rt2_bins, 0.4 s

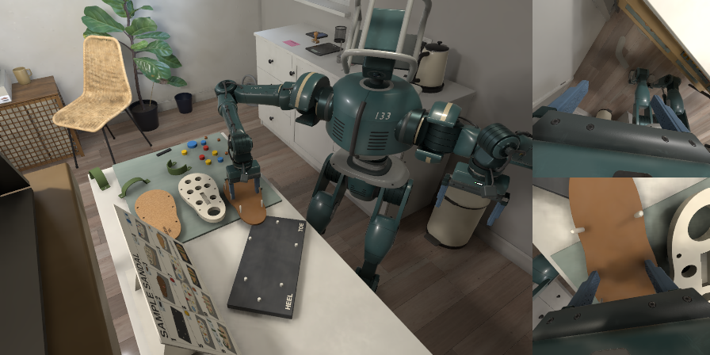R 321 -315 47, 0 0 -100, 80 -60 0, 80. L 258 343 252, 0 0 -100, 0 -100 0, 110. Base. Camera 1044 278 876, -64 -44 -63, -55 83 -2

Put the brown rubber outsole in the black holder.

0 128 128 141 128 128 128 60 128 128 128 128 128 128 0 128 128 128
